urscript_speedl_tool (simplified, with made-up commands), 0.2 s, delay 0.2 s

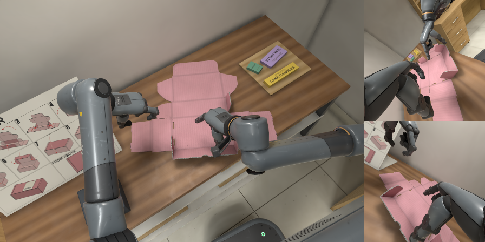R 31 743 354, -15 99 0, -44 -7 89, 70, tips 16 -12 122, 29 105 124, 6 44 75, -13 40 67. L -179 688 379, 0 100 7, -92 3 -39, 28, tips 17 -16 108, 27 -77 108, 6 -44 75, -13 -41 67. Base. Camera 858, -7 88 48, 100 7 0

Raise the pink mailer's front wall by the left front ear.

right: speedl(in_tool([0.015, -0.039, 0.003, -0.07, 0.05, 0.68]), a=5)
right: rq_move(68)
right: set_thumb([0.000, 0.000, 0.000])
right: set_index([0.000, 0.000, 0.000])
right: set_middle([0.000, 0.000, 0.000])
right: set_ring([0.000, 0.000, 0.000])
left: speedl(in_tool([0.000, 0.000, 0.000, 0.00, 0.00, 0.00]), a=5)
left: rq_move(181)
left: set_thumb([0.000, 0.000, 0.000])
left: set_index([0.000, 0.000, 0.000])
left: set_middle([0.000, 0.000, 0.000])
left: set_ring([0.000, 0.000, 0.000])
set_base([0.000, 0.000, 0.00])
